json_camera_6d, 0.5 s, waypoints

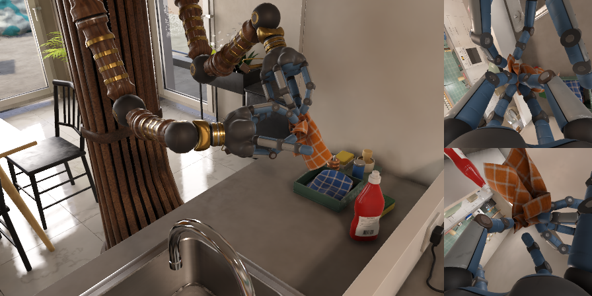R 177 -48 975, 98 -7 18, 0 -93 -38, 29, tips 0 -25 179, 146 0 157, 0 24 178, -143 0 160. L 200 -99 1015, 27 94 -19, -84 33 43, 9, tips 0 14 177, 13 0 178, 0 -15 177, -13 0 177. Base. Camera 1686, -3 -88 -48
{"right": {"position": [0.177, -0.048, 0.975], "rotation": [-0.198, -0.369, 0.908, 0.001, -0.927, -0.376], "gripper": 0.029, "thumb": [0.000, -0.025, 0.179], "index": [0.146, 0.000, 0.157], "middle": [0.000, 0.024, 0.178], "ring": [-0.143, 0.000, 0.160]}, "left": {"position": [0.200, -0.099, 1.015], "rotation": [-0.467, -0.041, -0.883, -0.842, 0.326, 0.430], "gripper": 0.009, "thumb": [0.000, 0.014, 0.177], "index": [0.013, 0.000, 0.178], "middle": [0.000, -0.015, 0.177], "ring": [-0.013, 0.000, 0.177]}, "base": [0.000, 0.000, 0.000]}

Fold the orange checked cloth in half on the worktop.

{"right": {"position": [0.185, -0.049, 0.977], "rotation": [-0.196, -0.371, 0.908, 0.003, -0.926, -0.377], "gripper": 0.030, "thumb": [0.000, -0.025, 0.179], "index": [0.146, 0.000, 0.158], "middle": [0.000, 0.025, 0.178], "ring": [-0.146, 0.000, 0.157]}, "left": {"position": [0.200, -0.099, 1.015], "rotation": [-0.467, -0.042, -0.883, -0.842, 0.325, 0.430], "gripper": 0.000, "thumb": [0.000, -0.003, 0.167], "index": [-0.014, 0.000, 0.160], "middle": [0.000, 0.011, 0.160], "ring": [0.011, 0.000, 0.160]}, "base": [0.000, 0.000, 0.000]}
